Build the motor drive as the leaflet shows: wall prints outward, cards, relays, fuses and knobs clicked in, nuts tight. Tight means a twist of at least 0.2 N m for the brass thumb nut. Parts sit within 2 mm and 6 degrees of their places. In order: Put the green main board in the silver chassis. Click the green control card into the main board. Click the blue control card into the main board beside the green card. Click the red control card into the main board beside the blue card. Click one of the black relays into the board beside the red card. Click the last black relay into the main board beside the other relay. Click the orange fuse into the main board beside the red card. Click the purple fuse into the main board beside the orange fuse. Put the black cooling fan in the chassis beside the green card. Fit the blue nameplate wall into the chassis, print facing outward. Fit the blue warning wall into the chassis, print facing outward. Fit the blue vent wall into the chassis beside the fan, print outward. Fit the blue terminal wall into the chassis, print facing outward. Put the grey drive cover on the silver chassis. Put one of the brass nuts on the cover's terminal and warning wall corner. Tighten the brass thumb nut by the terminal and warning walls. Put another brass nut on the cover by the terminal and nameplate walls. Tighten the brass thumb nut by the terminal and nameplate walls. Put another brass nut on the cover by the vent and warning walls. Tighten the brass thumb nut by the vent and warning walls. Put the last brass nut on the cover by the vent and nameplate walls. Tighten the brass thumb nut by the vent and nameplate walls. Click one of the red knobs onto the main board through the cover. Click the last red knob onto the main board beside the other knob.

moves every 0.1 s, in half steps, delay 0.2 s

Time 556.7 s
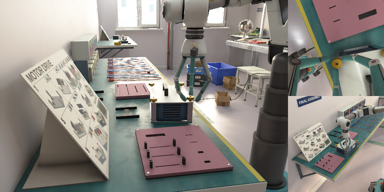C519 R542564439500600500418500557034t500476700i520512699m480512700e543488528

R500498500500352500500
R500498500500352500500
R502498499500352500500
R501498497500360500500
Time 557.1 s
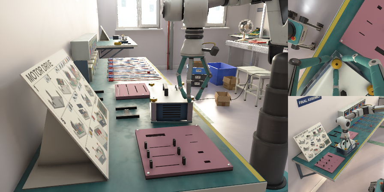C519 R542564439500600500404500472034t500476700i520512699m480512700e542485528

R501498497500402500500
R501498497500448500500
hold
hold
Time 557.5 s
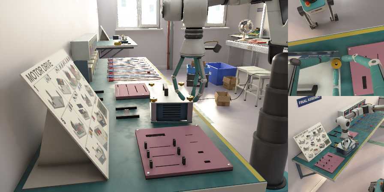C519 R541564439500600500453500412034t500476700i520512699m480512700e542483528

hold
R502496499501504502500t500503500i498499500m503499500
R502496499501508502500t500505500i496498500m505497500
R502496499501518502500t500505500
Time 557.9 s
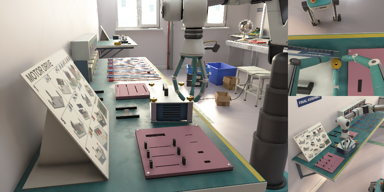C519 R541564439500600500460500408034t500476700i520512699m480512700e542483528

R504498499500534500500t500505500i496498500m504497500
R504498499500570500500t500502499i497498499m503498499e503514501
R504498499500606500500t500508497i490494496m511494496
R502498499500632500500t500513496i484490494m518490493
